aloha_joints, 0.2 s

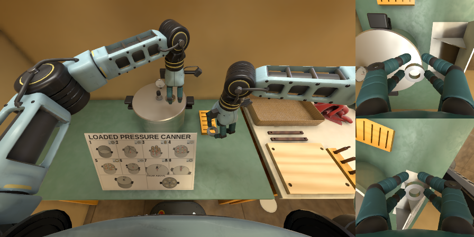R joints 108 49 -108 122 -82 81 50, 393 -152 266, 0 0 -100, -94 -35 0, 14, tips 19 -18 129, 19 13 128, -19 25 131, -19 -25 131. L joints 92 11 -83 73 -90 98 -118, 515 10 315, 0 0 -100, -100 0 0, 17, tips 19 19 129, 19 -14 128, -19 -27 131, -19 26 130. Torso joints 751. Base. Head 0 53. Camera 129 -2 683, 60 0 -80, 0 -100 0
[1.614, 0.199, -1.447, 1.275, -1.572, 1.708, -2.067, 0.15, 0.019, 0.019, 0.129, 0.019, -0.014, 0.128, -0.019, -0.027, 0.131, -0.019, 0.026, 0.130, 1.893, 0.851, -1.884, 2.131, -1.430, 1.406, 0.880, 0.13, 0.019, -0.018, 0.129, 0.019, 0.013, 0.128, -0.019, 0.025, 0.131, -0.019, -0.025, 0.131, 0.751, 0.000, 0.000, 0.000, 0.001, 0.924]

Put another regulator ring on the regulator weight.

[1.616, 0.198, -1.447, 1.279, -1.572, 1.710, -2.063, 0.15, 0.019, 0.019, 0.129, 0.019, -0.014, 0.128, -0.019, -0.014, 0.128, -0.019, 0.014, 0.127, 1.895, 0.857, -1.883, 2.136, -1.430, 1.406, 0.881, 0.12, 0.019, -0.018, 0.129, 0.019, 0.012, 0.127, -0.019, 0.011, 0.127, -0.019, -0.013, 0.127, 0.751, 0.043, 0.035, 0.000, -0.001, 0.924]
